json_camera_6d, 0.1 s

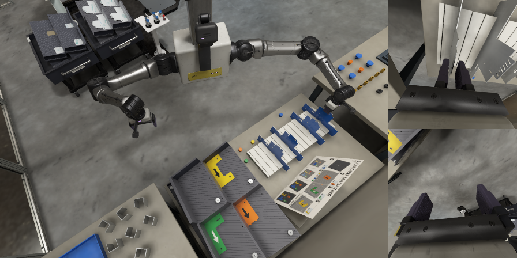R -245 -22 1079, 8 44 89, -98 17 0, 94. L 834 -118 1345, 6 46 89, -83 52 -21, 17. Base. Camera 1385, -8 -44 -89
{"right": {"position": [-0.245, -0.022, 1.079], "rotation": [0.153, 0.880, -0.450, -0.985, 0.173, 0.004], "gripper": 0.094}, "left": {"position": [0.834, -0.118, 1.345], "rotation": [0.558, 0.724, -0.406, -0.828, 0.518, -0.214], "gripper": 0.017}, "base": [0.000, 0.000, 0.000]}

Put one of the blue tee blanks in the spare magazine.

{"right": {"position": [-0.245, -0.022, 1.079], "rotation": [0.153, 0.880, -0.450, -0.985, 0.173, 0.004], "gripper": 0.094}, "left": {"position": [0.835, -0.109, 1.360], "rotation": [0.561, 0.723, -0.403, -0.826, 0.522, -0.213], "gripper": 0.017}, "base": [0.000, 0.000, 0.000]}
